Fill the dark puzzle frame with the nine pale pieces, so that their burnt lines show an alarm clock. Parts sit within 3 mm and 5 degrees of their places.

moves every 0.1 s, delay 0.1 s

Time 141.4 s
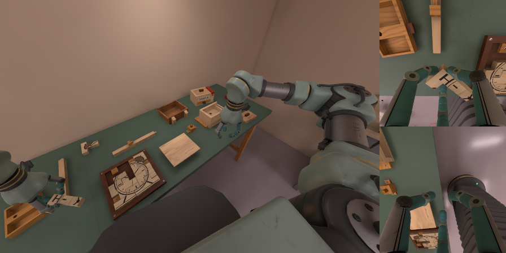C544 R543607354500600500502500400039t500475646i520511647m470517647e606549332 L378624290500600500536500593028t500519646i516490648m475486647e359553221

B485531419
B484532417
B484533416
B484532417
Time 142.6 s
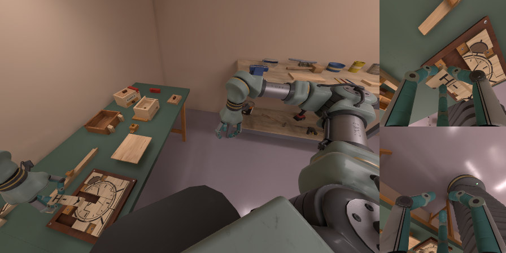C544 R543607355500600500502500400039t500475646i520511647m470517647e607549331 L378624290500600500536500593028t500519646i516490648m475486647e359553222

B494512470
B496508479
B497504489
hold
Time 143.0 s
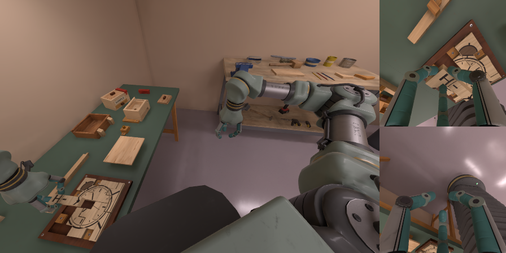C544 R543607355500600500502500400039t500475646i520511647m470517647e608549329 L378624290500600500536500593028t500519646i516490648m475486647e358553224

hold
hold
hold
hold
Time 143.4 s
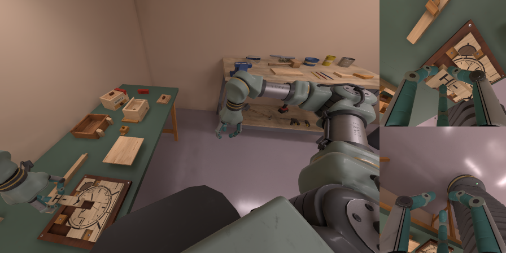C544 R543607355500600500502500400039t500475646i520511647m470517647e608549328 L378624290500600500536500593028t500519646i516490648m475486647e358553223

L501504502499501500500
L501510506
L502522507498502501500
L501531505497503501500
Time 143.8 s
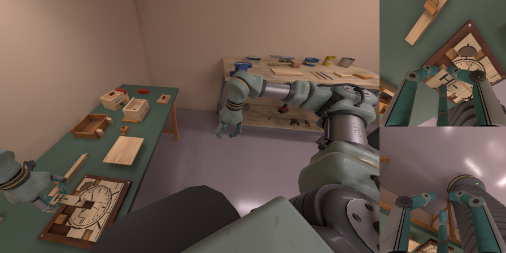C544 R543607355500600500502500400039t500475646i520511647m470517647e608549328 L378626291500600499536501593028t500519646i516490648m475486647e358554225

L501530502
L501522500
L500511500
L501504499
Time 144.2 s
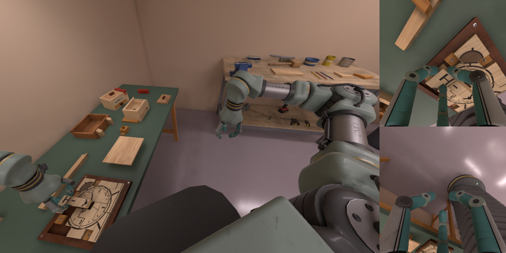C544 R543607354500600500502500400039t500475646i520511647m470517647e608549327 L379635292500600496539504592028t500519646i516490648m475486647e359557229

hold
hold
hold
L500499499
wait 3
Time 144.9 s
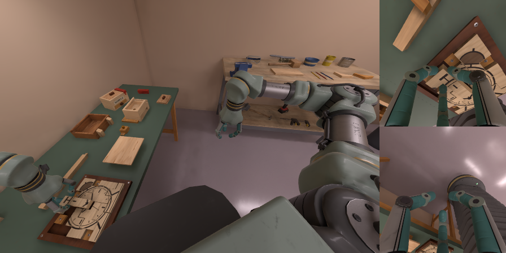C544 R543607355500600500502500400039t500475646i520511647m470517647e608549328 L378636292499600497539503592028t500519646i516490648m475486647e359558229

hold
L501500499
L501501500500501501500
L501503500
L501504499
L500505499
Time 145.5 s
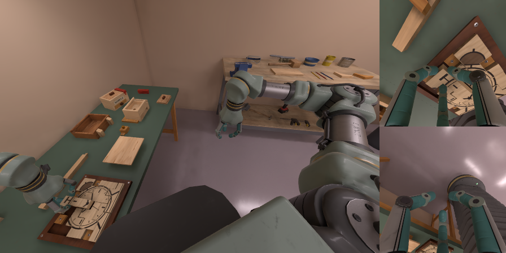C544 R543607355500600500502500400039t500475646i520511647m470517647e608549328 L379637293499600497539504592028t500519646i516490648m475486647e359558230

L500505499
L501505499
L502504499
L502504499
